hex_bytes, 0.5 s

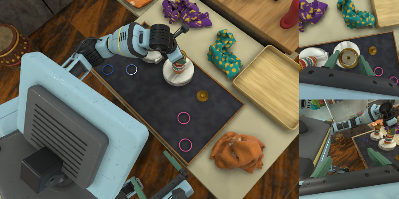R -53 649 -10, -57 40 72, 79 4 61, 110. L 56 822 445, 38 91 16, 36 1 -93, 59. Base. Camera 1004, -8 95 29, 100 9 0

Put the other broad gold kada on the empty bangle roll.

8008008008008008000007998018E7800800800586800800800
